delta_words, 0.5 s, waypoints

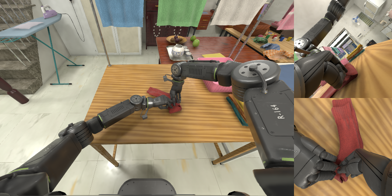R 158 491 393, 3 61 -79, -2 79 61, 0, tips 14 35 106, 18 46 107, 3 41 107, -11 38 102, -23 40 92. L 137 495 370, 74 67 7, -66 74 -7, 0, tips 17 -37 68, 15 -41 105, 5 -37 62, -9 -34 56, -19 -32 50. Base. Head 0 48. Camera 1305, 0 75 67, 100 0 0

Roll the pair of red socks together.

R right 3 up 6 away 9 tipaway 4 open 42t500475498i500521499m500526499r499531500l499527501 L left 1 down 2 away 1t500500500i500500500m500500501r500501500l500500500 B500500500
